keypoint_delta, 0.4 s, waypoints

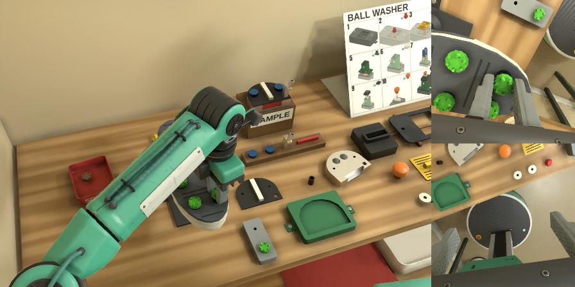R 466 539 686, 0 100 0, 99 0 13, 110. L 3 719 554, 1 100 0, 52 0 -85, 23. Base. Camera 934, 0 72 69, 100 0 0

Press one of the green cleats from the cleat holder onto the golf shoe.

R500500500500500500500500500 L500506500487501519512500480 B500500500
